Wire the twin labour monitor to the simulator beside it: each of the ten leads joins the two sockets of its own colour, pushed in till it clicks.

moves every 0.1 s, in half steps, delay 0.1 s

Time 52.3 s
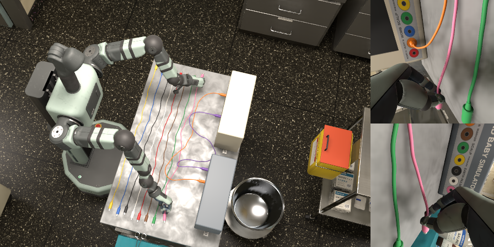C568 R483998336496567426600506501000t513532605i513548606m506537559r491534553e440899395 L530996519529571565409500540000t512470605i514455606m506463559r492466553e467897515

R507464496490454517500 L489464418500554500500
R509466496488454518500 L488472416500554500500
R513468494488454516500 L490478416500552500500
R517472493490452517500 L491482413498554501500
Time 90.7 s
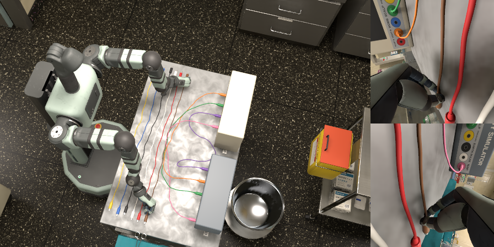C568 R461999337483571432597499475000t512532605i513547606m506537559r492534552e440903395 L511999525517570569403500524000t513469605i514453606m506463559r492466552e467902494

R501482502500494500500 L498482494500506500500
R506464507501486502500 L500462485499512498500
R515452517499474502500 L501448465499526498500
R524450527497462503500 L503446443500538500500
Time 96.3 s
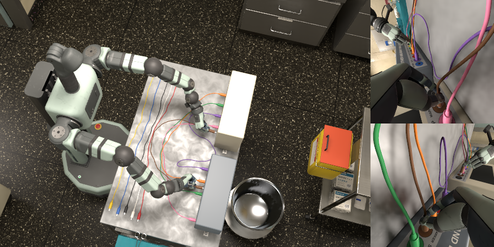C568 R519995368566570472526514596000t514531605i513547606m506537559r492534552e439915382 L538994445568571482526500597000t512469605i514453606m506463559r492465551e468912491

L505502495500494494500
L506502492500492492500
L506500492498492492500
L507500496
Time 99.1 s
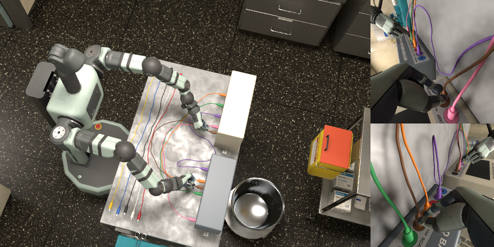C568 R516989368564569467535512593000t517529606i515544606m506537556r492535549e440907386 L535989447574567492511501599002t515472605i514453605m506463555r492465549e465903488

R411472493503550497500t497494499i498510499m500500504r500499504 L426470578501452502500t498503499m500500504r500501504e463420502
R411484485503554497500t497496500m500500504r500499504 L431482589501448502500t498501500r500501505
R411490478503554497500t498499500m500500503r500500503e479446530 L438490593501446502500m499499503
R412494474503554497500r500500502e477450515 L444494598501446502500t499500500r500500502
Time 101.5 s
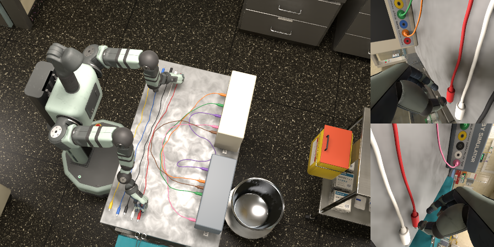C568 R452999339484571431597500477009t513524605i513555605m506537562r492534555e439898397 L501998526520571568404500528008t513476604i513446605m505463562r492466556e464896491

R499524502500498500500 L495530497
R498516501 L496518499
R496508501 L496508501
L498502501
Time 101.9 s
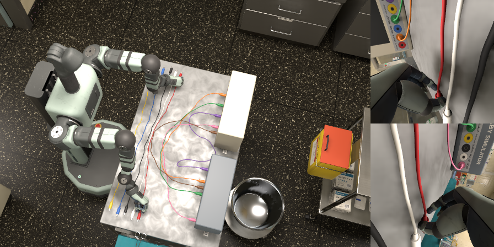C568 R452999339485571431598500478009t513524605i513555605m506537562r492534555e441903397 L500999526522571568405500531008t513476604i513446605m505463562r492466556e466902490

Li499499500
Rt500503500 Lt500499500i499500500
Rt500506500i500497501 Lt500496500i500503500
hold
Rt500506500i500496500 Lt500496500i501504500
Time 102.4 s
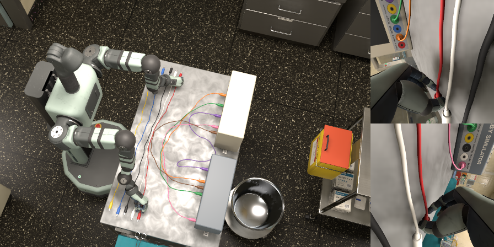C568 R452999339485571431598500478007t513526605i513554605m506537562r492534555e441904396 L500999526522571568405500531008t513475604i513446605m505463562r492466556e466903490

Rt500506500i500494500 Lt500496500i501504500
Rt500506500i501493500 Lt500496500i501504500
Rt500506500 Lt500496500i501505500
Rt501504498i501495498 Lt500496500i501505500
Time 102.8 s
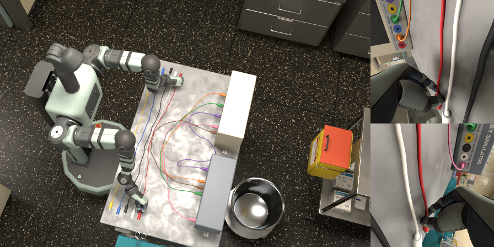C568 R452999339485571431598500478000t513532605i513550606m506537562r492534555e441904396 L500999525522570568405500531002t513471604i513449605m505463562r492466556e466903490

Rt501505498m500500499r500500498 Li501506500
Rm500500498 Lt500497499i500505498m500500499r500500499
Rm500500497r500500497 Lm500500498r500500498
Lt501494499i501507498m500500497
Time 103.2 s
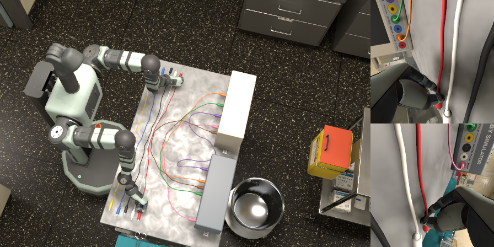C568 R452999339485571431598500478000t513533605i514549606m506537561r492534554e441904396 L500999525522570568405500531000t513469605i514452607m505463562r492466555e466902490

Li501506499r500500498
Lt500494499m500500498r500499498
hold
R501496502 L498498501
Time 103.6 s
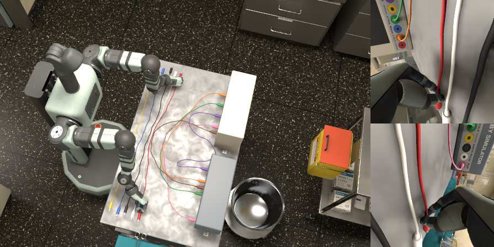C568 R452999339485571431598500478000t513533605i513549606m506537559r492534552e441904396 L500999525522570568405500531000t513468605i513452606m505463559r492466553e466902490

R503482505500496500500 L500482500501506502500
R508464512500488500500 L506466498502512501500
R519450524500476500500 L513454494509524504500
R535446538500462500500 L520452490512536507500
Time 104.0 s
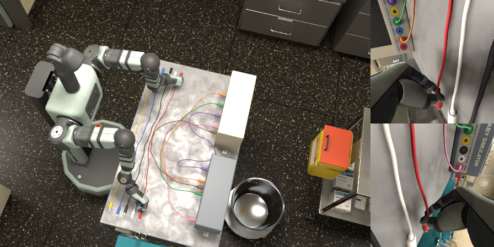C568 R453999340487571430598500482000t513533605i513549606m506537559r492534552e440900397 L501999525524570567406499535000t512468605i513452606m505463559r492465552e465898490

R551454550500454500500 L530456488515544508500
R559460559501450502500 L539460485515548508500
R567466563501448502500e474454488 L549466481515550510500
R569472562500446500500e480466479 L552472478515550510500
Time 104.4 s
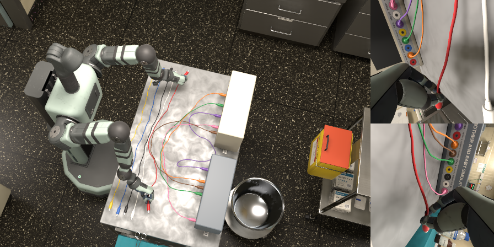C568 R464991349508571430599500512000t513533605i513549606m506537559r492534552e436888401 L508991523540565565420489560000t512468605i513452606m505463559r492465552e460886494

R571480562502446499500e490488486 L554478477517550508500
R570484560502448499500 L556484477517550508500
R573488563500446500500 L558490478515550508500
R572494561500446500500 L559494480515548508500
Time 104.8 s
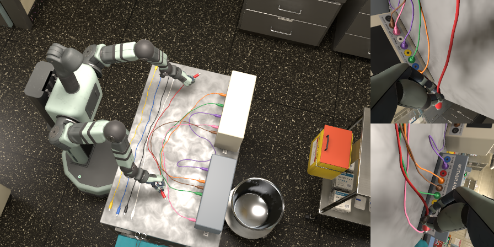C568 R480986363534571438588500548000t513533605i513549606m506537559r492534552e433884399 L520986518557561555447475581000t512468605i513452606m505463559r492465552e459884498

R574500561502448499500 L557500480515548508500
R575504556502448499500 L557506480517548508500
R574510552500448500500 L557514482517548508500
R573516549500448500500 L556518485515548508500t502494498
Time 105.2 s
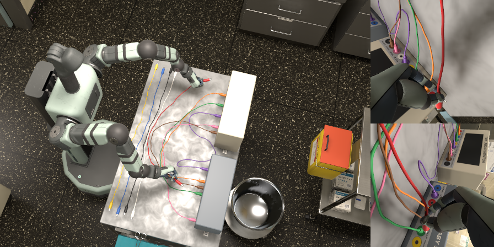C568 R497986376554571455563501577000t513533605i513549606m506537559r492534552e436889397 L534986513570559540481463591000t512468605i513452606m505463559r492465552e463889500

R571522541502452499500 L550522486515546508500
R562528531501458498500 L545524490514540507500
R546528517499470498500 L535524491509530504500
R533522508500482500500 L527520493505520503500
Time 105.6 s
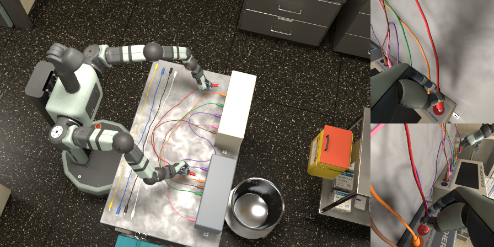C568 R512991385566571476533501594000t513533605i513549606m506537559r492534552e440903392 L545992510576561522513452587000t514468605i513452606m505463559r492465552e468902505

R521512503 L519512493
R515504500501498498500 L512504492
R508500500 L505498495
L499498498t499495498i501506498
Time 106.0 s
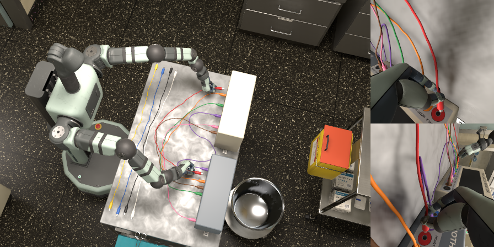C568 R518995387568571482525500597000t513533605i513549606m506537559r492534552e441911388 L550995508577562516522450584000t514468605i513452606m505463559r492465552e470909508

hold
hold
hold
hold
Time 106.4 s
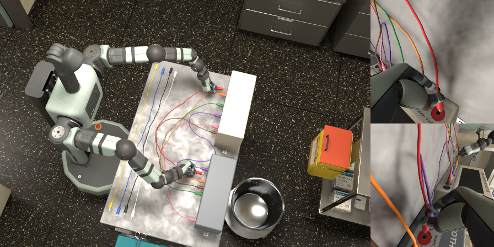C568 R519995387569571482525500597000t513533605i513549606m506537559r492534552e441911388 L550995508577562516522450584000t513468605i514453606m505463559r492465552e470910508

L497496497
hold
hold
hold
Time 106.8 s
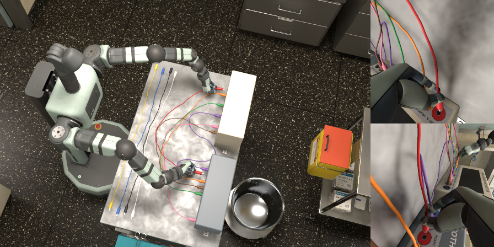C568 R519995387569571482525500597000t513533605i513549606m506537559r492534552e441911388 L551995508577562516522451584000t513468605i514453606m505463559r492465552e470909508

R498498494 L501496498
R501496489 L505494495
R505496486 L505494495
R505496488 L505492495
R504498493 L507494494
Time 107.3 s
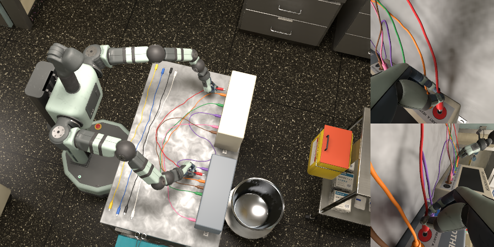C568 R520995385569571482525500597000t513533605i513549606m506537559r492534552e440912387 L552995507577562516522451584000t513468605i514453606m505463559r492465552e470910508

R506498498 L507498496
R506498500 L505500497
R508498500 L506500498502502499500
R510500497499500498500 L512498499500506500500
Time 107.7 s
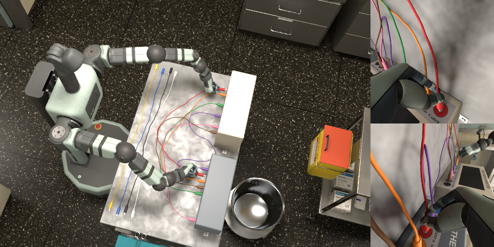C568 R522994384569571482525500597000t513533605i513549606m506537559r492534552e440914386 L554994506577562516522451584000t513468605i514453606m505463559r492465552e470912509

R512502497 L516496500499508498500
R510500497499502498500 L513496501499506498500
hold
R501500498499500498500
